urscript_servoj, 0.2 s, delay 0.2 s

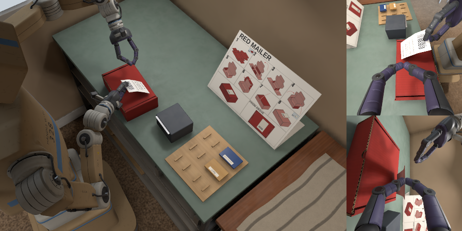R joints 20 -1 -64 107 27 -49 16, 425 107 912, 74 59 -32, 38 2 92, 0, tips 0 -5 145, 0 6 146. L joints 88 35 -79 58 -76 33 118, 498 199 931, 1 -70 -72, -100 -1 0, 0, tips 0 6 145, 0 -8 146. Torso joints 453. Base. Camera 186 -701 1985, 27 46 -84, 87 -50 0
servoj([0.3476, -0.0193, -1.1192, 1.8696, 0.4678, -0.8485, 0.2733]) # right
rq_move(255) # right
set_thumb([0.000, -0.005, 0.145]) # right
set_index([0.000, 0.006, 0.146]) # right
servoj([1.5360, 0.6165, -1.3865, 1.0135, -1.3263, 0.5743, 2.0579]) # left
rq_move(255) # left
set_thumb([0.000, 0.006, 0.145]) # left
set_index([0.000, -0.008, 0.146]) # left
set_torso([0.453])
set_base([0.000, 0.000, 0.0000])

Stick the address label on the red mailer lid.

servoj([0.3802, -0.0896, -1.2439, 1.7283, 0.6137, -0.6919, 0.2209]) # right
set_thumb([0.000, 0.009, 0.138]) # right
set_index([0.000, -0.014, 0.134]) # right
servoj([1.5372, 0.6149, -1.3861, 1.0133, -1.3271, 0.5740, 2.0596]) # left
set_thumb([0.000, 0.003, 0.144]) # left
set_index([0.000, -0.005, 0.144]) # left
set_base([0.000, 0.000, -0.0001])
